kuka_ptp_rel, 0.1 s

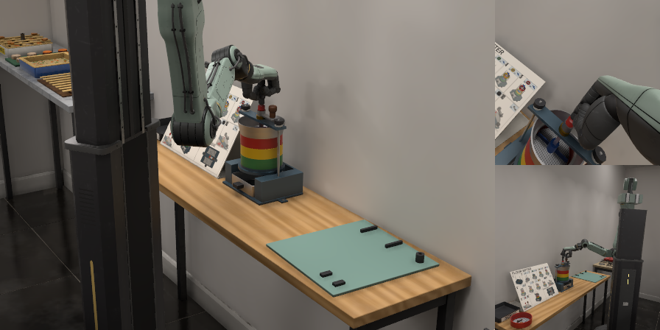R joints -102 6 106 -24 -59 34, 12 599 292, 0 37 -93, 30 89 35, 0, tips 28 53 96, 23 57 149, 8 52 90, -13 49 80. Torso joints 834. Base. Camera 987 -1581 966, -40 85 -35, 91 42 0

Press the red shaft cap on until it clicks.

PTP_REL {A1 -0.06, A2 -0.17, A3 0.24, A4 -0.06, A5 -0.03, A6 0.05}
